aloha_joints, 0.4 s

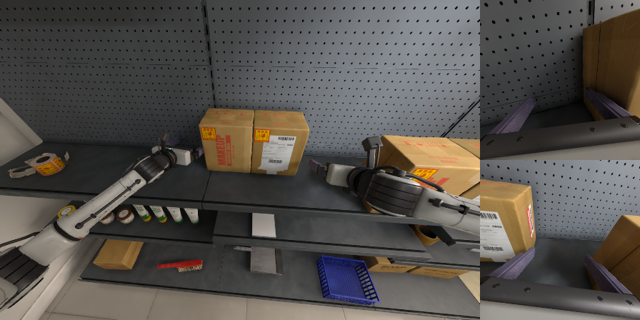R joints 71 62 -85 128 19 -74 -96, 562 -270 1007, 84 -11 -53, -13 -99 0, 128. L joints 33 41 -38 95 7 -34 -134, 702 257 975, 95 -13 -29, -14 -99 0, 127. Torso joints 393. Base. Head 5 41. Camera 154 7 1370, 75 6 -66, 8 -100 0
[0.572, 0.711, -0.669, 1.650, 0.115, -0.590, -2.345, 0.99, 1.243, 1.082, -1.477, 2.229, 0.323, -1.295, -1.676, 1.00, 0.393, 0.000, 0.000, 0.000, 0.080, 0.719]

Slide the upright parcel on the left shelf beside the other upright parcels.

[0.588, 0.493, -0.705, 1.649, -0.078, -0.728, -2.304, 1.00, 1.241, 1.084, -1.477, 2.229, 0.321, -1.291, -1.675, 1.00, 0.394, 0.000, 0.000, 0.000, 0.079, 0.718]
